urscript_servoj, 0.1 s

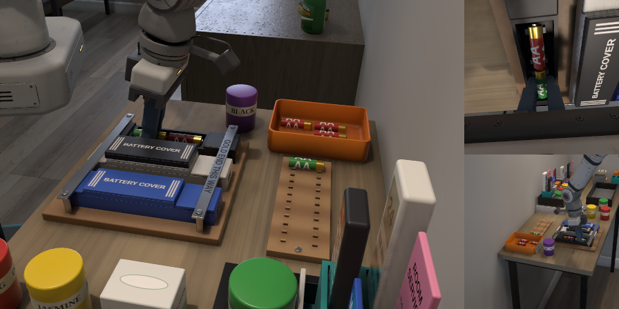R joints 47 30 118 -8 43 -21, 327 -321 36, -20 7 -98, -33 -94 0, 13. Torso joints 451. Camera 350 -929 376, 14 83 -53, 99 -15 2
servoj([0.8258, 0.5258, 2.0600, -0.1424, 0.7542, -0.3716])
rq_move(225)
set_torso([0.451])

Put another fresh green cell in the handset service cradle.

servoj([0.8261, 0.5311, 2.0622, -0.1427, 0.7459, -0.3715])
rq_move(255)
set_torso([0.450])
